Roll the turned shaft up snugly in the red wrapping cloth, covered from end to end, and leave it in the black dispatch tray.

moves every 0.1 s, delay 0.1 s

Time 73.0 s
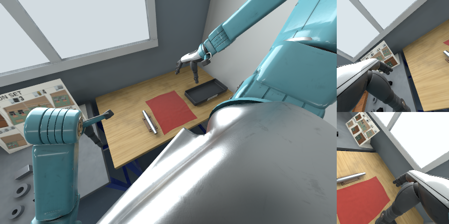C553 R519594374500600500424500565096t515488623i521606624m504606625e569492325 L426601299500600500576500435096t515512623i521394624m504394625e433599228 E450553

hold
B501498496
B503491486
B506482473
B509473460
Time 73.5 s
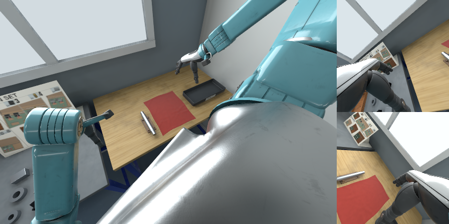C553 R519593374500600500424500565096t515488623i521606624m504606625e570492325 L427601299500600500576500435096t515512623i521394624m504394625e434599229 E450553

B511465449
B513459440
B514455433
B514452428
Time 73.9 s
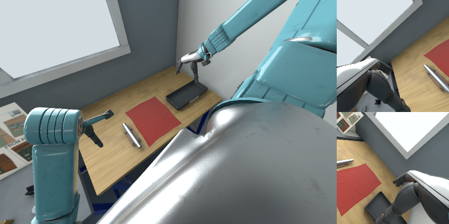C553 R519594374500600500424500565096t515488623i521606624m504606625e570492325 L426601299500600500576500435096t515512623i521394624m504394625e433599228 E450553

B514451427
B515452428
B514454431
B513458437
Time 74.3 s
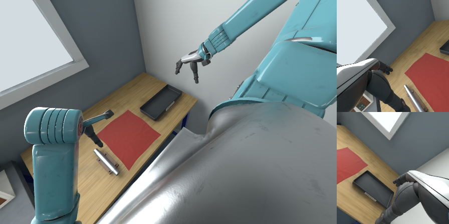C553 R519594374500600500424500565096t515488623i521606624m504606625e569492324 L426601298500600500576500435096t515512623i521394624m504394625e433599228 E450553

B511464446
B509471456
B507479468
B504488481
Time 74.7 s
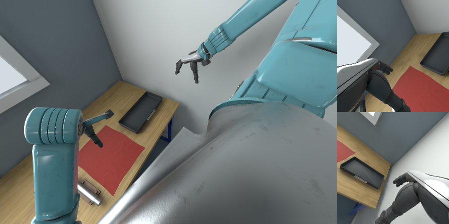C553 R519594374500600500424500565096t515488623i521606624m504606625e569492324 L426601298500600500576500435096t515512623i521394624m504394625e433599228 E450553

hold
hold
hold
hold
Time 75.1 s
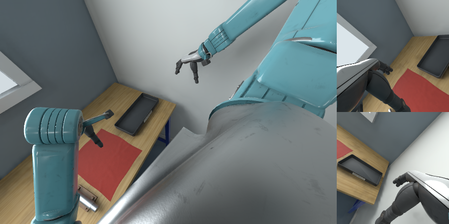C553 R519593374500600500424500565096t515488623i521606624m504606625e569492325 L426601299500600500576500435096t515512623i521394624m504394625e433599229 E450553

hold
hold
hold
hold
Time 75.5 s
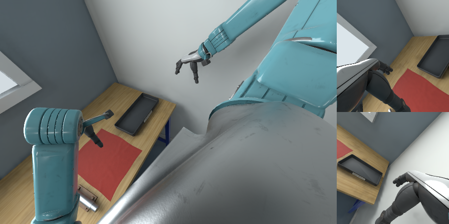C553 R519594374500600500424500565096t515488623i521606624m504606625e569492325 L426601299500600500576500435096t515512623i521394624m504394625e433599228 E450553

R500503500 L500503500
R500509501e499508500 L500508501e498508500
R500516500e498515500 L500516500e500517502
R499522500e498521500 L499522500e504524502
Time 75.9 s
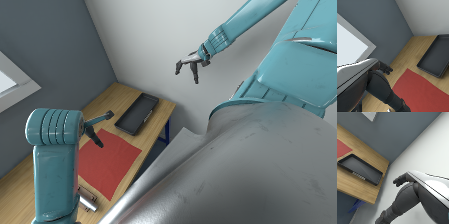C553 R519594374500600500424500565096t515488623i521606624m504606625e569492325 L427601298500600500576500435096t515512623i521394624m504394625e433600228 E450553

R499526500e501525502 L500526500e509527500
R500527500e502526503 L500527500e510528499
R501524500e501523501 L500524500e508525501
R500521500e499520500 L500521500e505523502
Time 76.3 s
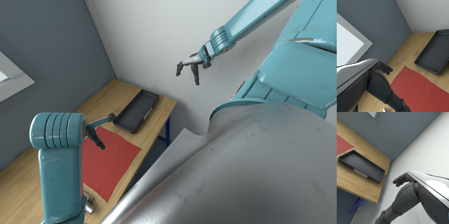C553 R520596373500600500424500565096t515488623i521606624m504606625e571493324 L428603297500600500576500435096t515512623i521394624m504394625e438602227 E450553

R500519500e498519500 L500521500500500499500e503522502
R500519500e498519500 L499523501499500499500e501522502
R500520500e499520500 L499524501e500522502
R500521500e500521500 L499526501499500499500e499523501
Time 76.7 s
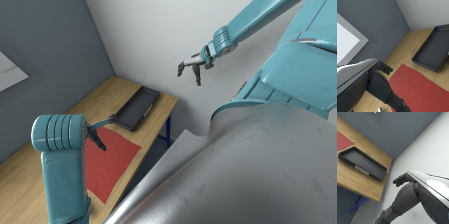C553 R522595371500600500424500565096t515488623i521606624m504606625e572493323 L429604296501600499576499435096t515512623i521394624m504394625e440603226 E450553

R500521500e500521500 L499526501499500499500e499523501
R500519500e498519499 L498524501499500499500e499522502
R500514500e495514496 L499518501e498520505
R500507499e496507496 L500509500e498512504
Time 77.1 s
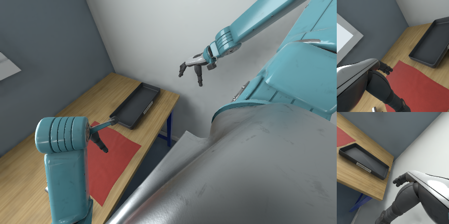C553 R524594370500600500424500565096t515488623i521606624m504606625e573491321 L431605295503600498576497435096t515512623i521394624m504394625e442603225 E450553

hold
L500499500500500500500
R501501500
hold
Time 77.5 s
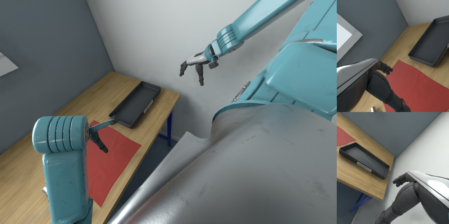C553 R524593370500600500424500565096t515488623i521606624m504606625e573491320 L431604295503600498576497435096t515512623i521394624m504394625e441603226 E450553

hold
L500501500 E512500
E538499
E571497
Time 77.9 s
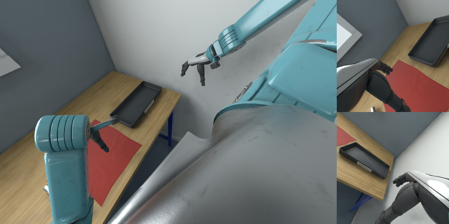C553 R531593368500600500427500569096t515488623i521606624m504606625e578491316 L434604298503600498573497432096t515512623i521394624m504394625e441603229 E453553

E598496
E611496
E606496
E583497
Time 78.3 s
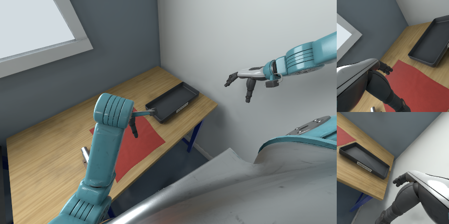C552 R586594339500600500464500593096t515488623i521606624m504606625e606491272 L469604318501600497536497407096t515512623i521394624m504394625e445603252 E479552

hold
hold
hold
hold
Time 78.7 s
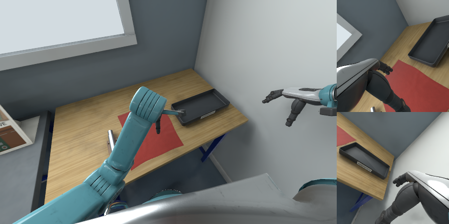C551 R603594323500600500480500598096t515488623i521606624m504606625e611491253 L484605321501600497520497402096t515512623i521394624m504394625e450603260 E488552

hold
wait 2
L494501498500504500500t500497501i500503501m500504500e487502501
L486503495500509500500t500491501i500509501m500509500e472503501
L478504492500515500500t500489501i500511501m500512500e457504500
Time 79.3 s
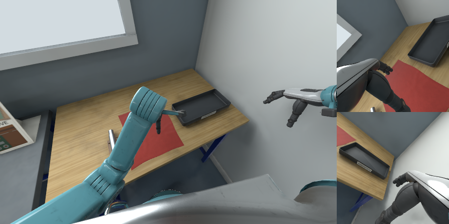C551 R603594322500600500480500598096t515488623i521606624m504606625e611491253 L482605321501600497516497401096t515511623i521396625m504396625e444604261 E488552

L473505490500519499500t500489500i500512500m500512500e446503497
L469506489500522499500t500489500i500511500m500512500e439499493
L467506488500523500500t500488500i500511500m500512500e436495489
L466507488500523500500t500494500i500503500m500502500e442494482
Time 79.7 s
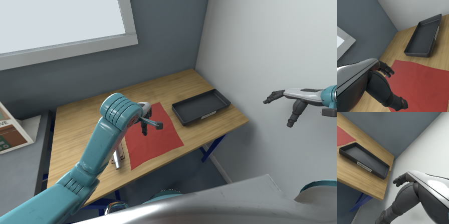C551 R603594322500600500480500598096t515488623i521606624m504606625e611491253 L470607316500600497487497401070t515497624i521411626m504411625e419603258 E488552

L466507488500524499500t500485500i500508500m500504500
L466506488500524499500t500497500i500503500m500503500
L466506488500523499500t500493500i500506500
L467507488501523499500t500503500i500499500
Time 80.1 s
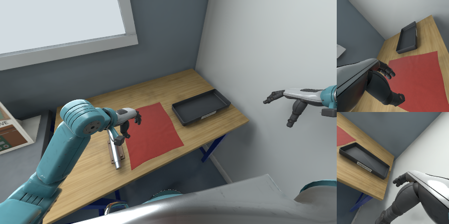C551 R603594322500600500480500598096t515488623i521606624m504606625e611491253 L456610311499600498454498411053t515486625i521418626m504416625e400600247 E488552

L467508488500523500500i500499500
L467511488500523500500
L468514489500523500500
L472520490500522499500
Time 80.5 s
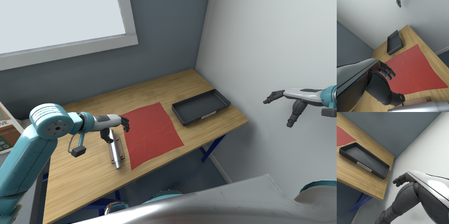C551 R603594322500600500480500598096t515488623i521606624m504606625e611491253 L442614306499600499426499432055t515488625i521418626m504418625e386594236 E488552

L477525491500519499500
L483523494501514500500
L489517496501510500500
L495509498500505500500
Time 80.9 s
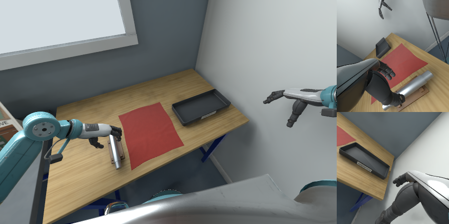C551 R603594322500600500480500598096t515488623i521606624m504606625e611491253 L433623303500600500412500453055t515488625i521418626m504418625e382592231 E488552

hold
L500500500
hold
L500501500t500497500i500502500m500503500
L501508500t500495500i500505500m500505500
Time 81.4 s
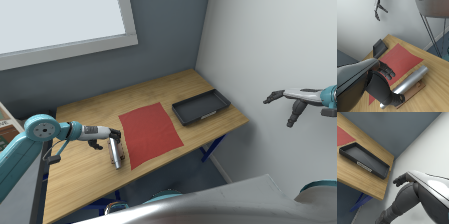C551 R603594322500600500480500598096t515488623i521606624m504606625e611491253 L432625302500600500411500455055t515488625i521418626m504418625e382592231 E488552

L501516500m500505500
L501520501t500496500i500505500m500505500
L501521501500501500500t500496500i500506500m500505500
L501519500t500496500m500505500e507508498
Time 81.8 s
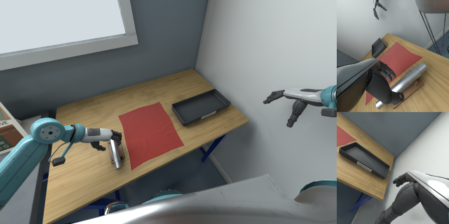C551 R603594322500600500480500598096t515488623i521606624m504606625e611491253 L432631303500600500411500455045t515483625i521423626m504424625e384594229 E488552

L502515500t500496500i500506500m500505500
L501508500t500496500i500506500m500505500
L500503500t500496500i500506500m500505500
Lt500495500i500506500m500505500
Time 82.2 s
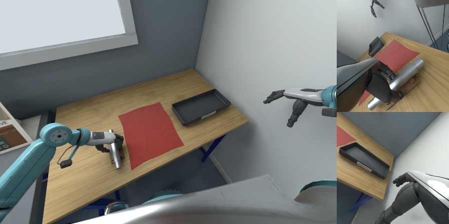C551 R603594322500600500480500598096t515488623i521606624m504606625e611491253 L433636303500600500410500456034t516479625i521430626m504430625e386596229 E488552

Lt500495500i500501500m500505500
Lt500495500m500501500
Lt500495500m500499500
Lt500495499i500506499m500503499
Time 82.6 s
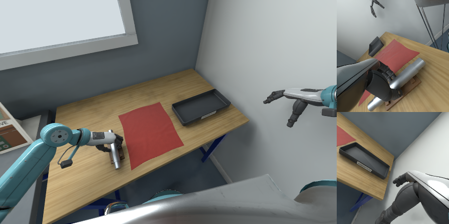C551 R603594322500600500480500598096t515488623i521606624m504606625e611491253 L433636303500600500410500456027t516474625i521432626m504432626e386596229 E488552

Lt501485495i499514496m500508497
Lt502476491i499520494m500512496
Lt502472490i499520493m500511496
Lm500511496
hold
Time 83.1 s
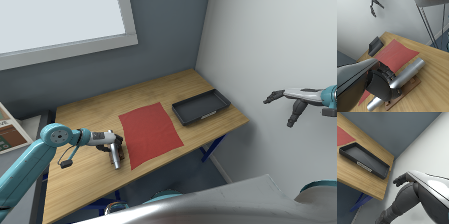C551 R603594322500600500480500598096t515488623i521606624m504606625e611491253 L433637303500600500410500456023t515472624i521435625m504434625e386596229 E488552

Lt503472490
hold
hold
L499498501
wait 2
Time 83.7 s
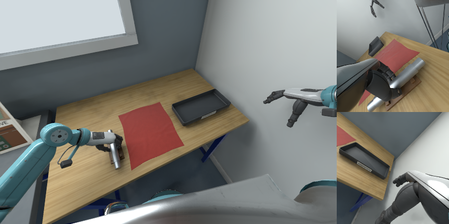C551 R603594322500600500480500598096t515488623i521606624m504606625e611491253 L433636303500600500410500456023t515473624i521435625m503435625e386596229 E488552

hold
L501488500
L502477500500499500500
L505471502500495500500
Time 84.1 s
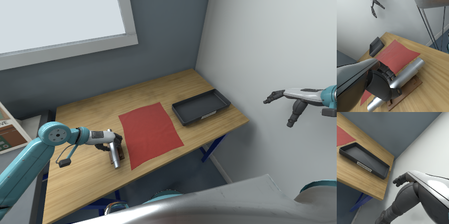C551 R603594322500600500480500598096t515488623i521606624m504606625e611491253 L433632303500600500411500455022t516472624i521435625m503435625e385595230 E488552

L510469505500490500500
L515473507500486500500
L518480508500483500500
L517489508500481500500
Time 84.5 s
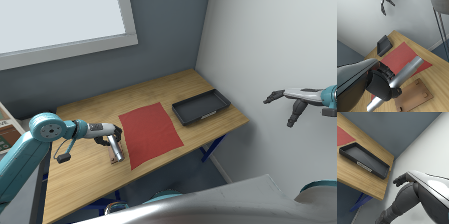C551 R603594322500600500480500598096t515488623i521606624m504606625e611491253 L438621306500600500421500439020t516471624i521436625m503436625e386595233 E488552

L516494508501481500500
L515497507501481500500t501474490m501509497
L515498507500481500500
L515499506500480500500e523515505
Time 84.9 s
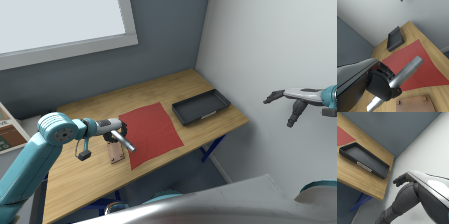C551 R603594322500600500480500598096t515488623i521606624m504606625e611491253 L445620309500600500441500419020t515471624i521436625m504435625e393600236 E488552

L515499507501480500500
L515500506501481500500
L515499507500481500500
L515499507500481500500
